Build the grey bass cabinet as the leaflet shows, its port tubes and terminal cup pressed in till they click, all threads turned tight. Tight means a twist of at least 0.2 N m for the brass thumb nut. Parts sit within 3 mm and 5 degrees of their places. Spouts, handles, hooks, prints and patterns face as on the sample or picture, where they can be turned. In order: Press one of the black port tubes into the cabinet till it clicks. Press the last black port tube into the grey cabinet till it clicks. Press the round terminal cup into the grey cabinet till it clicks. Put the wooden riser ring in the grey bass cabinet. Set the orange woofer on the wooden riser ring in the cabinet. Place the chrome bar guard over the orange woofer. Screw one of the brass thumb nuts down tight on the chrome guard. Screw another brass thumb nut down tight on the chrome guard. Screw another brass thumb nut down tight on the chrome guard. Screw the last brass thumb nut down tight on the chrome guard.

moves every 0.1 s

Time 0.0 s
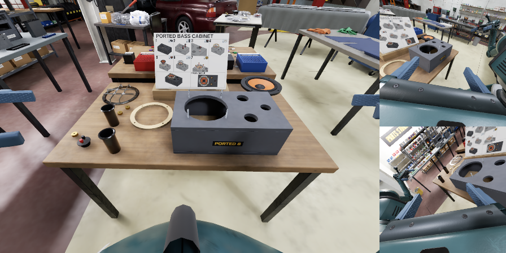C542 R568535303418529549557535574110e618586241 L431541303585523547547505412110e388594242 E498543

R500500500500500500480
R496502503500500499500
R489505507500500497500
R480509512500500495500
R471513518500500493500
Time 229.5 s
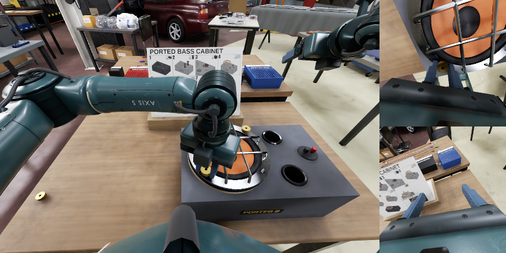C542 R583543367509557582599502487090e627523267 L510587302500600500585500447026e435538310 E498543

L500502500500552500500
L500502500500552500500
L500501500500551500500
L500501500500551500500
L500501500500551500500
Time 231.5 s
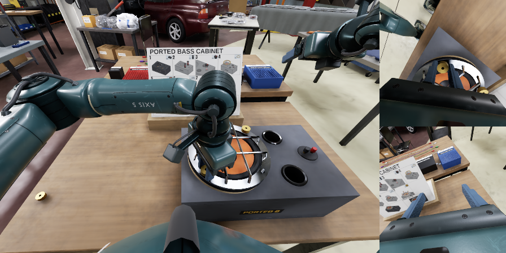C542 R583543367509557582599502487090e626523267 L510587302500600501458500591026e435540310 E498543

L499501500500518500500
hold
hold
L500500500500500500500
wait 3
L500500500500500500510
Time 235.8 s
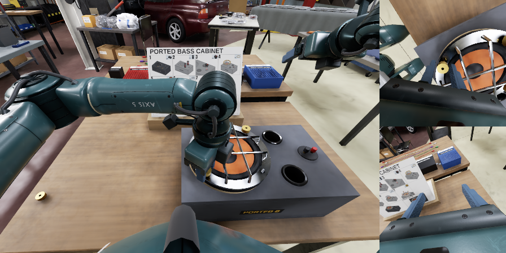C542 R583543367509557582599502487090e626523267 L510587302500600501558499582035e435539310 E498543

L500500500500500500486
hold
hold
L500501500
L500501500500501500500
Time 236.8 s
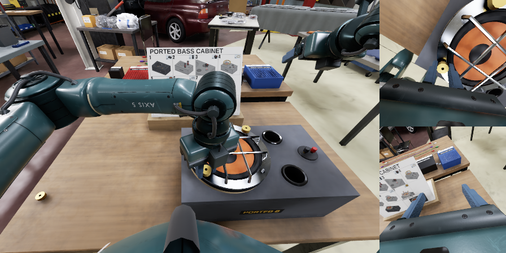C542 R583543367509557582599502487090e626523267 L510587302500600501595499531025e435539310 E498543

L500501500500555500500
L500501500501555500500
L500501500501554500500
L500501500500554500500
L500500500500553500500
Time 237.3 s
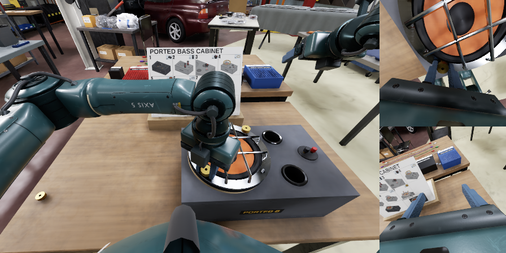C542 R583543367509557582599502487090e626523267 L510587302501600501582500443025e435540310 E498543

L500500500500554500500
L499500500501555500500
L499500500501555500500
L499500500500554500500
L499500500500554501500
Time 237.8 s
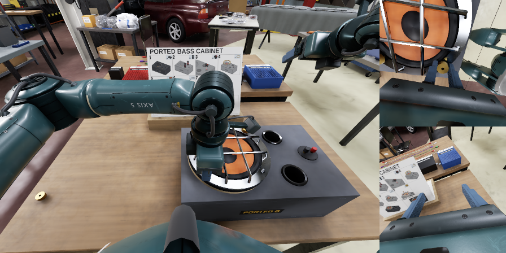C542 R583543367509557582599502487090e626523267 L510587302502600500494500400025e434540310 E498543

L499500500501554501500
L499500500501554500500
L499500500501554500500
L499500500501554500500
L499500500501554500500
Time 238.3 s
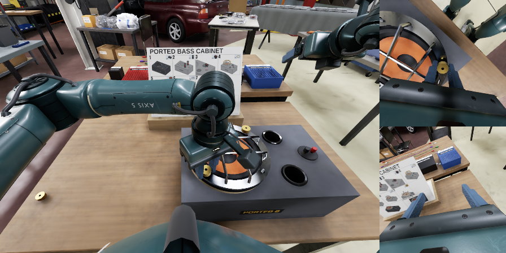C542 R583543367509557582599502487090e626523267 L510587302501600500408501462025e434541310 E498543

L499500500501554500500
L499500500501555500500
L499500500501554501500
L499500500501555501500
L499500500500555500500
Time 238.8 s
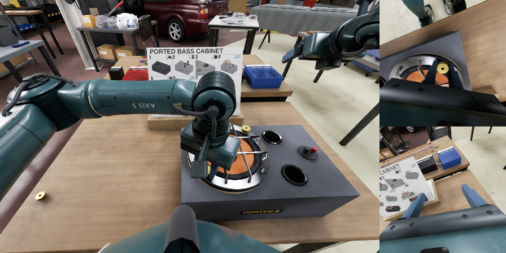C542 R583543367509557582599502487090e626523267 L510587302500600501414500551025e435540310 E498543

L499500500500554501500
L499500500500546501500
L499500500500537500500
L499500500501522500500
L499500500501508500500
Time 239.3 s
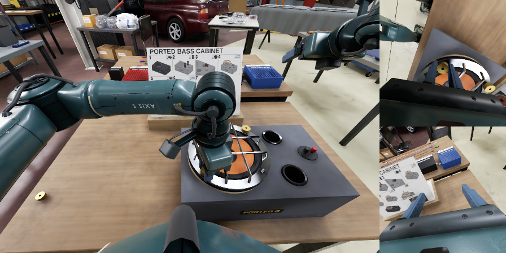C542 R583543367509557582599502487090e626523267 L509588302500600501474499596025e435541310 E498543

hold
hold
L500500500500500501510
L500500500500500501509
L500500500500500500500
hold
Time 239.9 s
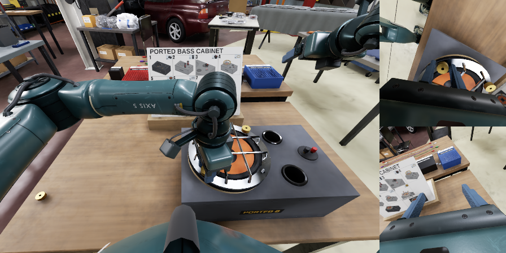C542 R583543367509557582599502487090e626523267 L509588302500600501474499597034e435541310 E498543

L500500500500495500500
L500500500500482500500
L500500500500468500500
L500500500499457500500
L500500500499449499500
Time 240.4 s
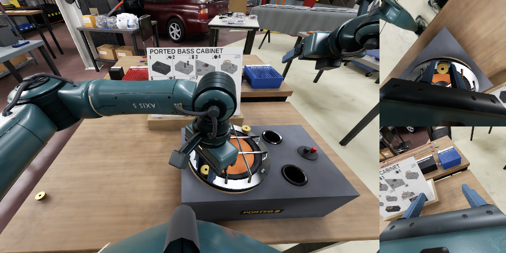C542 R583543367509557582599502487090e627523267 L509588302500600500436500577034e435540310 E498543

L500500500500446499500
L500500500500446500500
L500500500500446500500
L500500500499445500500
L500500500499446499500
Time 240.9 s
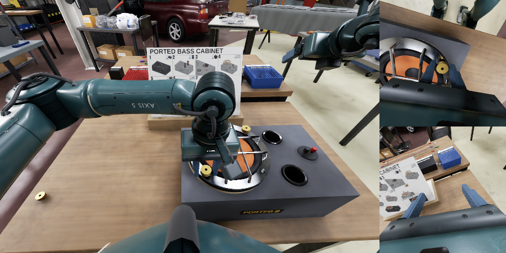C542 R583543367509557582599502487090e626523267 L509588302500600500401500485034e435540310 E498543

L501500500500446499500
L501500500500446500500
L500500500500447500500
L500500500500446500500
L500499501499446499500
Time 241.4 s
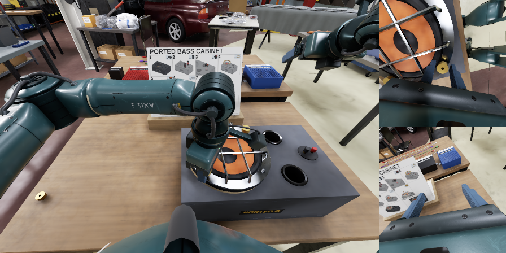C542 R583543367509557582599502487090e627523267 L510588302501600501461501408034e435540310 E498543

L500499501499446499500
L500500500500446500500
L500500500500446500500
L500500500500446500500e501503500
L499500500499446500500
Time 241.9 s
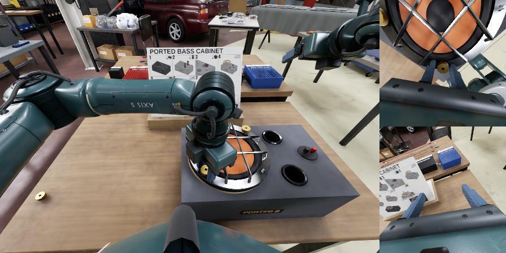C542 R583543367509557582599502487090e626523267 L510587302501600501550501413034e434540310 E498543

L500500500499447500500
L500500500500445500500
L500500500500446500500
L500500500500446499500
L500500500500446499500
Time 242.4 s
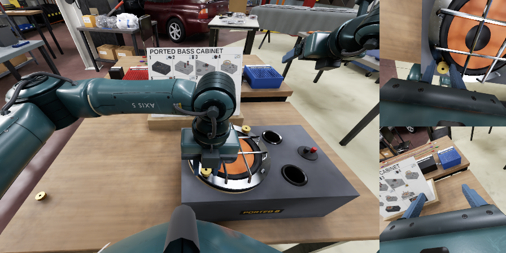C542 R583543367509557582599502487090e626523267 L509587302500600502600499507034e435540310 E498543

L500500500499446500500
L500500500499449500500
L500500500500458500500
L500500500500470500500
L500500500500485500500
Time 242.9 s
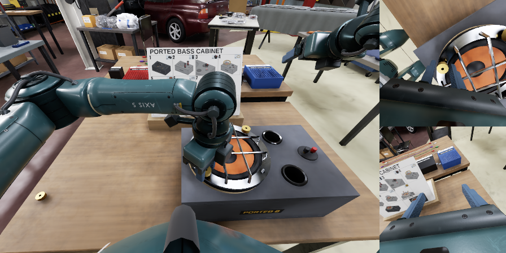C542 R583543367509557582599502487090e627523267 L509587302500600501561499579034e435539310 E498543

hold
hold
L500500500500500500487
hold
L500501500
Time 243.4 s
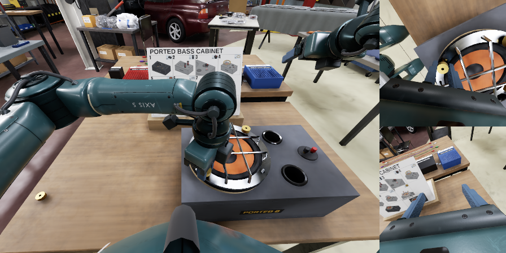C542 R583543367509557582599502487090e627523267 L509588302500600501558499581025e435539310 E498543

hold
L500501500500506500500
L500501500500518500495
L500501500500531500500
L500501500500544500500
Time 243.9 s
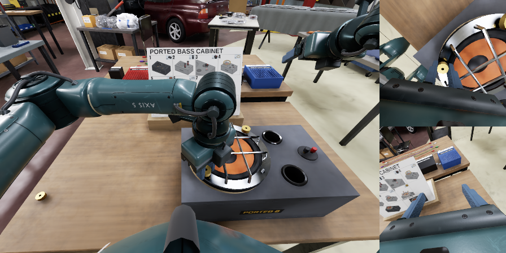C542 R583543367509557582599502487090e627523267 L509588302500600501582499557024e435539310 E498543

L500501500501552500500
L500501500501554500500
L500501500501554500500
L500501500500554500500
L500501500500554500500
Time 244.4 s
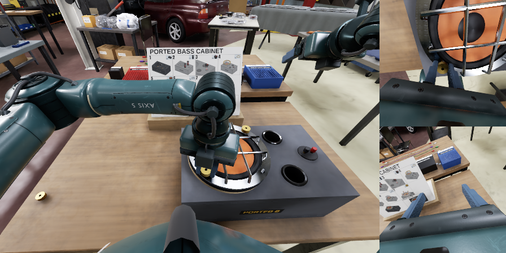C542 R583543367509557582599502487090e626523267 L510588302501600501592500460024e435540310 E498543

L499501500501554500500
L499501500501554500500
L499500500501554501500
L499500500501555501500
L499500500501554501500
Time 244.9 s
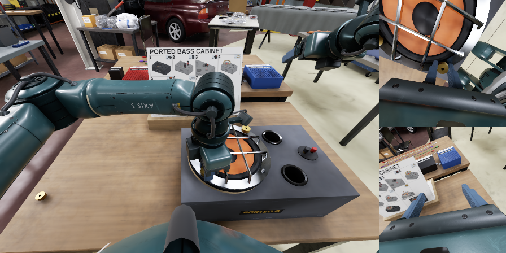C542 R583543367509557582599502487090e626523267 L510588302502600501524500403024e434540310 E498543

L499500500501554501500
L499500500501554501500
L499500501501554501500
L499500501501554500500
L499500501501555500500
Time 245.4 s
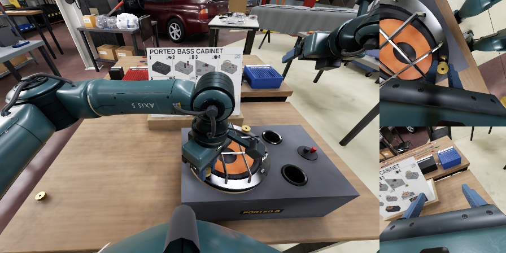C542 R583543367509557582599502487090e626523267 L510588302501600500423501437024e434540310 E498543

L499500501501555500500
L499500501501554500500
L499500501502554500500
L499500501502554500500
L499500501501554500500
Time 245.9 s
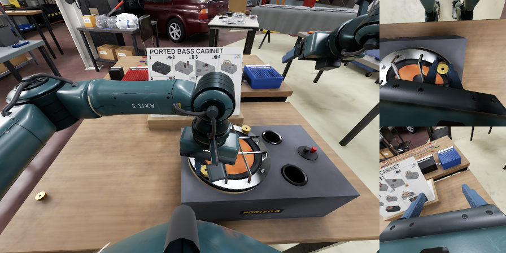C542 R583543367509557582599502487090e626523267 L509588302501600500406501533024e435540310 E498543

L500500501501554500500
L500500501501554500500
L500500501501551500500
L500500501501542500500
L500500501501531500500
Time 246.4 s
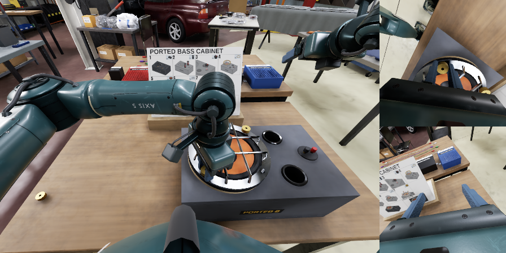C542 R583543367509557582599502487090e627523267 L509588302500600500467500594024e435541310 E498543

L500500501501515500500
hold
hold
L500500501501500500510
hold
hold
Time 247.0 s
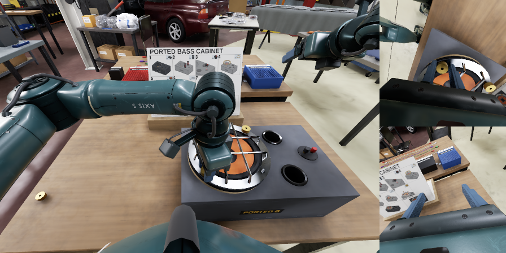C542 R583543367509557582599502487090e627523267 L509588302500600500474500597030e435541310 E498543

hold
L500500499500495500500
L500500499500483500500
L500500500499469500500
L500500500499456500500
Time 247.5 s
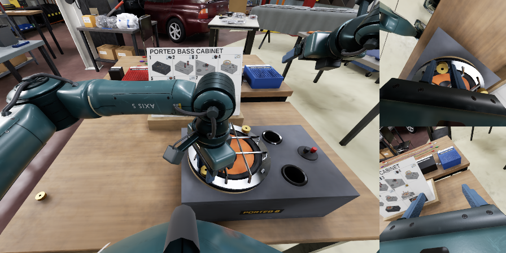C542 R583543367509557582599502487090e626523267 L509588302500600500451500587034e435540310 E498543

L500500500500449501500
L500500500500447501500
L500500500500445500500
L500500500500446500500
L500500500499446500500
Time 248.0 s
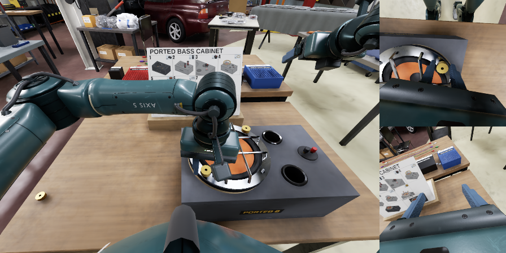C542 R583543367509557582599502487090e626523267 L509588302499600500401499516034e435540310 E498543

L500500500499446500500
L500500500500446500500
L500500500500446500500
L500500500500446500500
L500500499500446500500
